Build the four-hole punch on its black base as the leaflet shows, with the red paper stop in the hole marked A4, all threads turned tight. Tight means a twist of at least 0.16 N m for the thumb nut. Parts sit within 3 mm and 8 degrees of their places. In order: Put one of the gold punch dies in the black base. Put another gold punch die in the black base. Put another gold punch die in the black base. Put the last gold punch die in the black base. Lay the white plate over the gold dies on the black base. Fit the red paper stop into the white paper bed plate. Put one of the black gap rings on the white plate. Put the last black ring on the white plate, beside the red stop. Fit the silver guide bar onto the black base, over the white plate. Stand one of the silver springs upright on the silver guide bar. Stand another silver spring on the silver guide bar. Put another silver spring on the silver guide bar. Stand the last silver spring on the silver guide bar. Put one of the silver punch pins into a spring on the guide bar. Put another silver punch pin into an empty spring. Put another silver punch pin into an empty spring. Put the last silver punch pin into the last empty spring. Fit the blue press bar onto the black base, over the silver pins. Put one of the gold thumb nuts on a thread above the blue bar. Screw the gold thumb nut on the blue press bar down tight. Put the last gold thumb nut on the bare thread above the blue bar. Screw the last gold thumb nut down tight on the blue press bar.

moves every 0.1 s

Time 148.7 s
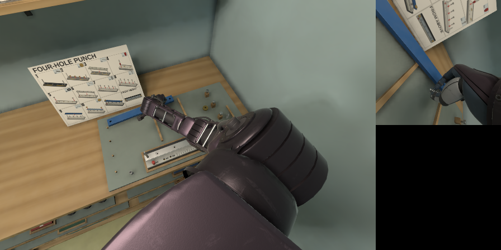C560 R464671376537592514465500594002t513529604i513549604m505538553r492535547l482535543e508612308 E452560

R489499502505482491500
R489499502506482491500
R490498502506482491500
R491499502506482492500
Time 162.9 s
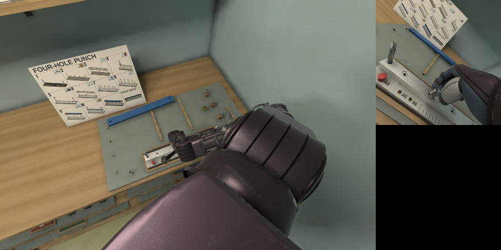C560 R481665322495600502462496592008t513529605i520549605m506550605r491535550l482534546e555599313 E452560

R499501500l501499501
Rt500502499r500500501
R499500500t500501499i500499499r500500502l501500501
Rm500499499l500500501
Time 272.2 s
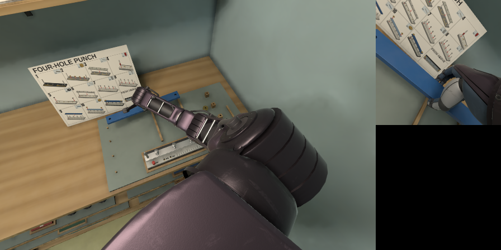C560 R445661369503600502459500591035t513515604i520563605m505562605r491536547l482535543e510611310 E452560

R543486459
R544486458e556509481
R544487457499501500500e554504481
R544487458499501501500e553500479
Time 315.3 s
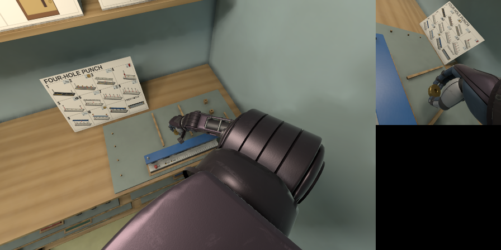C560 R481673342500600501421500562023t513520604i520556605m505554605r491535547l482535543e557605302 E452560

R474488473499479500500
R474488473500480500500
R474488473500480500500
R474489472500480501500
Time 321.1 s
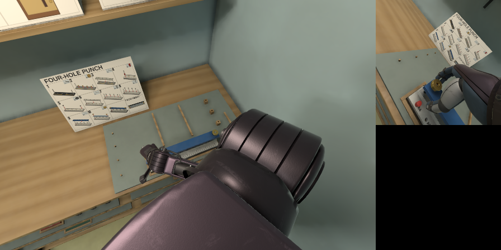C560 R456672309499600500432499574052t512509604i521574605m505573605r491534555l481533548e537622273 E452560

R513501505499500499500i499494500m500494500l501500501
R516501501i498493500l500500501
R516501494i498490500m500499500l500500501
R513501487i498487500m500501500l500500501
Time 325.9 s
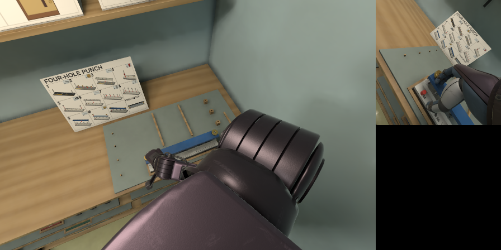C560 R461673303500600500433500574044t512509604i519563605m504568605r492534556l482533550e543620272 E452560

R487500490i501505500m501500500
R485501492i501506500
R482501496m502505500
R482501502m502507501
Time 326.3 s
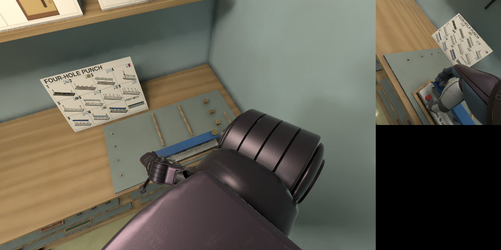C560 R456672301500600500433500574045t512509604i520569605m505564604r492534556l482533550e538621270 E452560

R484502509m502509501
R490502514m501510501
R497502518m500511502
R504501517m500509501
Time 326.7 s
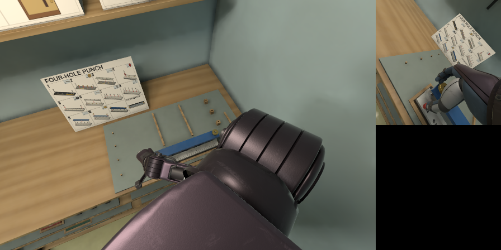C560 R453673305500600500432500574050t512509604i520569605m508574605r492534556l482533550e535622273 E452560

R510500513m499505501
R510500506m498500500e508498499
R507500502m498497500
Ri498498500m497494500
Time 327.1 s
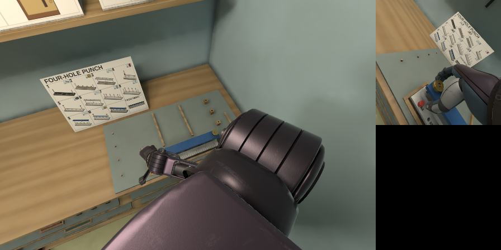C560 R456673307500600499432500573054t512509604i522573605m506579606r492534556l482533550e537622273 E452560

Ri498496501m498492500
Ri497495500m499490499
Ri497494500m500489499
Rm500488499
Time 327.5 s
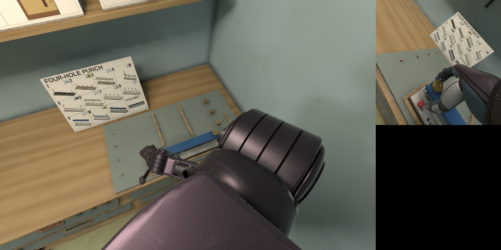C560 R456673307500600500432500573053t512509604i521573605m505576606r492534556l482533550e537622273 E452560

Ri497493500m500488499
Rm500487498
Ri498493500
Ri498492500m501486498
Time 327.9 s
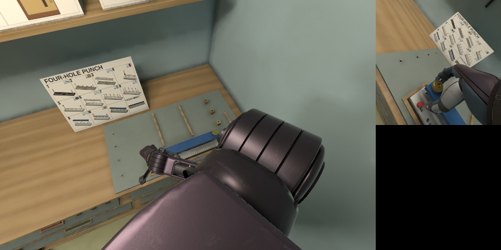C560 R456673307500600500432500574052t512509604i520572605m504574606r492534556l482533550e537622273 E452560

Rm501486498
Rm501486497
R505501498i498492499m501485497
R508502502
R512502506i498492499m501485497
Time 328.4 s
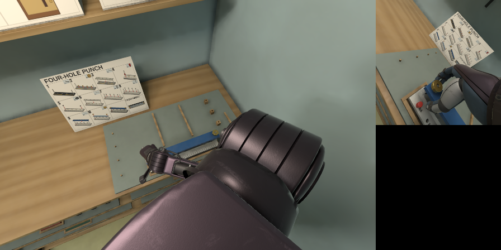C560 R456673308500600500432500574050t512509604i520571605m505571605r492534556l482533550e538622274 E452560

R516502505i497491500m501486497
R517501500i498489500
R516501494m500503501
R512500489i500489499m500510502
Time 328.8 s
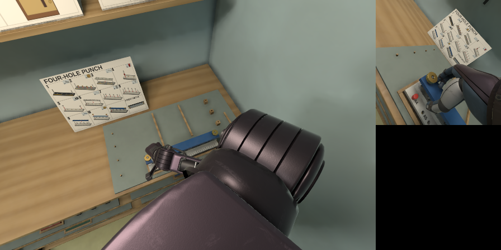C560 R461673310500600500433500574042t512509604i517568605m506558603r492534556l482533550e541620274 E452560

R507500484m500511502
R501500484i501499500
R495500485i502506501
R491500488i502508501
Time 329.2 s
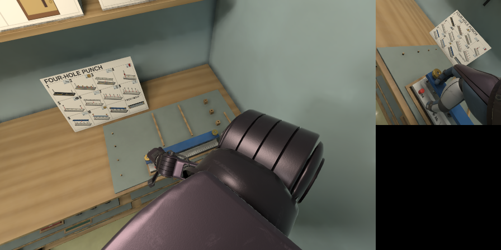C560 R463673305500600500433500574044t512509604i518563605m506569605r492534556l482533550e543620271 E452560

R489500489
R487501491i501505500m500501501
R484501492m501503501e489503502
R482501496i500501500e488504507
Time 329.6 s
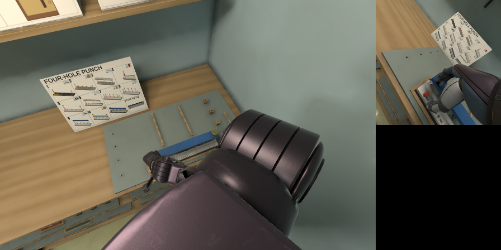C560 R458673301500600500433500574045t512509604i520570605m504564604r492534556l482533550e539621268 E452560

R482502504m502508502e487504510
R485502511m502510502e488503511
R491502516m501512502
R498503518m500515502
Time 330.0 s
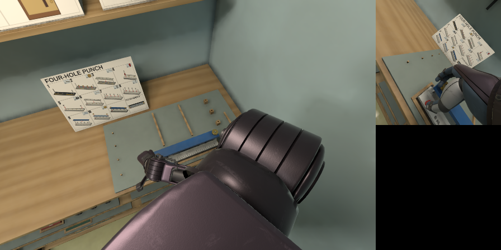C560 R454673303500600500432500574044t512509604i520570605m507561604r492534556l482533550e535622272 E452560

R505502519m500516502
R508502520m497514501
R502502520m496504500
R495501517500492500500m497497500
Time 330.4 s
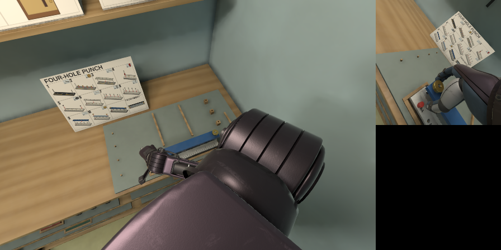C560 R455673309500600499432500573053t512509604i520571606m506579606r492534556l482533550e536622275 E452560

R493500510500472500500m499493500
R495500503501453500500m500492500
R499500500500443500500
R501500500499441500500
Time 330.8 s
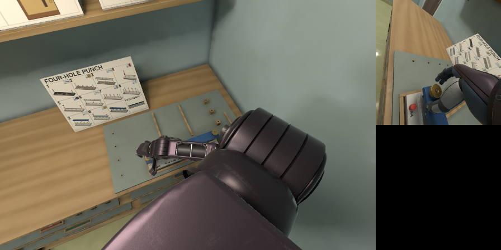C560 R452674311500600501405500530049t512509604i520570606m505571606r492534556l482533550e539615298 E452560

R502500500499442500500
R501500501499445500500
R501500502499446500500
R500499502499450500500
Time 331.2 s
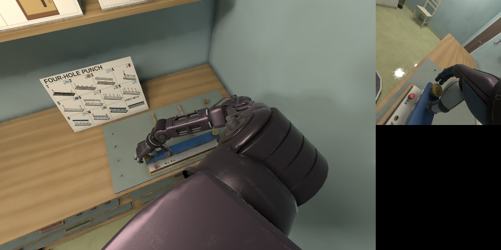C560 R453674311501600501406501465049t512509604i520570606m505570606r492534556l482533550e531600323 E452560

R499497499499467501500
R499497498499484501500
hold
hold
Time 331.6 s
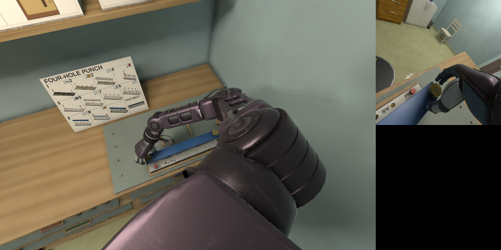C560 R453673311499600500426500432049t512509604i520570606m505570606r492534556l482533550e526598326 E452560

hold
hold
R498500498t500505500i500495500m500495500
R498500497
Ri500495500m500494499
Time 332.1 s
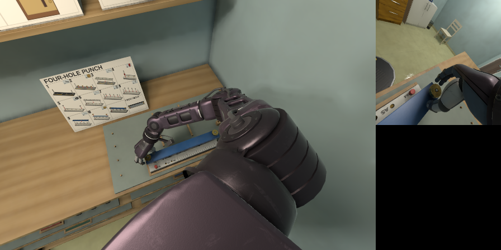C560 R453674311500600500426500432042t512512604i520566606m505567606r492534556l482533550e526598326 E452560

R499500498t500504500i500495500m500494499
Rt500504500i500495500m500494500
Rt500504500i500494500m500495500
R500500499t500504500i500494500m500495500
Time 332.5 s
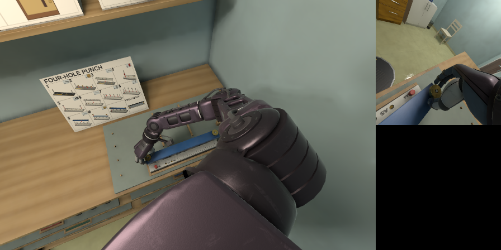C560 R452674311500600500426500432031t512516604i520560606m505560605r492534556l482533550e525598326 E452560

Rt500504500i500494500m500495500
Rt500504500i500494500m500495500
Rt501500500i500498500m500499500
Rt501510498i499494498m500496498r500500499l501500499
Rt502521494i498490496m500491496r500500497l501500498
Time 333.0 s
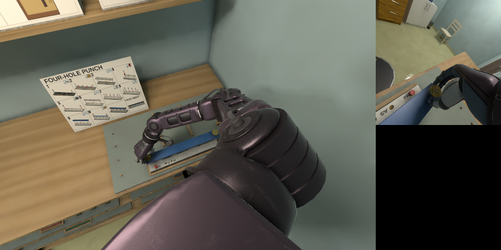C560 R452674311500600500426500432025t513518605i520556606m505557605r492534556l482533550e526598326 E452560

Rt503529490i498486495m499487494
R500499499500502499500t503527490i498486495l500500498
R500499499500509499500t503527490i498485495m500486494r500500498l500500498
R499499499500517500500r500500498
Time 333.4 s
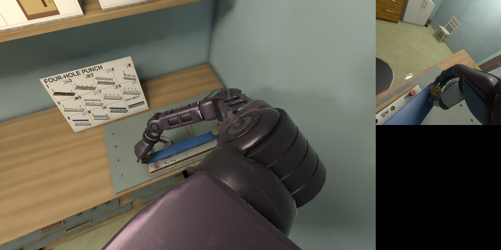C560 R453674311501600500422500438022t512521604i520555605m505556605r492534552l482533547e526598325 E452560

R500499499500522500500r500500498l501500498
R500499499500523500500
R500499499501523500500t504526490r500500498l500500498
R500499499501523500500
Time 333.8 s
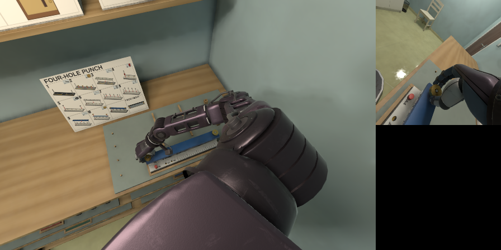C560 R453674311501600500407501464022t511521604i520555605m506556605r492533550l482533545e531599324 E452560

R500500499500523500500
R500500499500524500500t505526490r500501498l500501499
R500499499500524500500
R500499499501524500500
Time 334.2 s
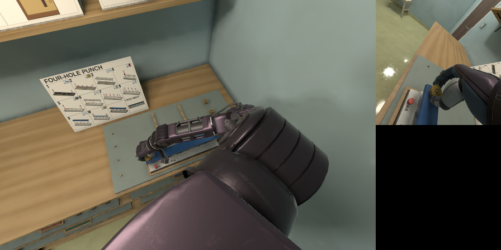C560 R453674311500600499400500495022t510521604i520555605m507557605r492534548l482534544e537604316 E452560

R500499499501524500500
R500500500501523500500t507527490m498485494r500501499l500501499e508519467
R500500501500518500500
R500500500500495500500
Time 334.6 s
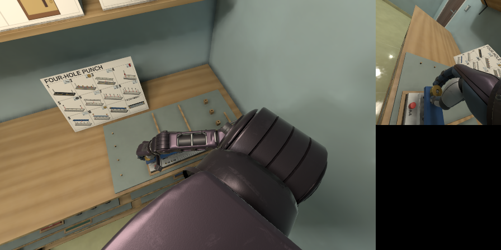C560 R452674311500600499402500520021t510522604i520554605m506557605r492535547l482535543e540611306 E452560

hold
Rt508526490m499483493r499501499
hold
hold
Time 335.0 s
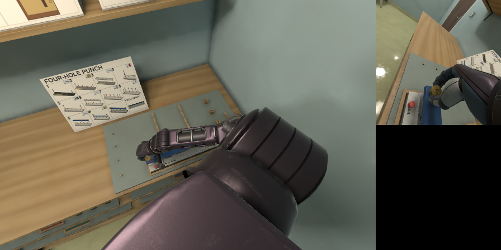C560 R452674311500600500401500510021t513521604i520554605m506557605r491536547l482535543e539609309 E452560

R500500499500511499500
R500500499500521500500
R500500499500519500500
hold
